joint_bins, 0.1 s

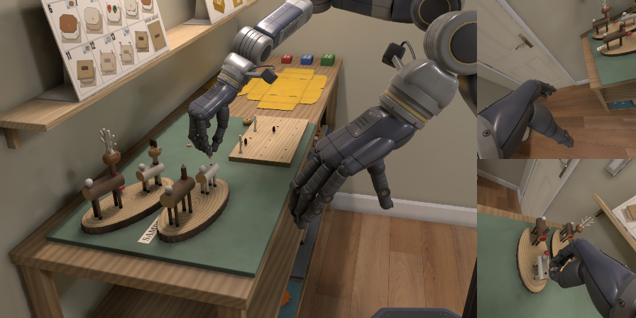R joints 26 93 -105 81 74 -38 31, 592 -20 127, 7 4 -100, 81 58 8, 2, tips 14 37 124, 24 54 126, 6 54 125, -10 42 58, -22 41 52. L joints 85 57 -47 123 60 -106 18, 374 381 233, 0 0 -100, -99 -17 0, 96, tips 15 12 123, 21 -106 124, 4 -106 125, -13 -107 122, -28 -104 102. Torso joints 561. Base. Camera 475 897 565, 5 -89 -45, -100 -4 -3

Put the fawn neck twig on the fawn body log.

128 128 128 128 128 128 128 0 128 128 128 128 128 128 128 128 128 128 128 128 128 128 128 128 128 128 128 128 128 128 255 128 128 128 128 128 128 128 128 128 128 128 128 128 128 128 128 128 128 128
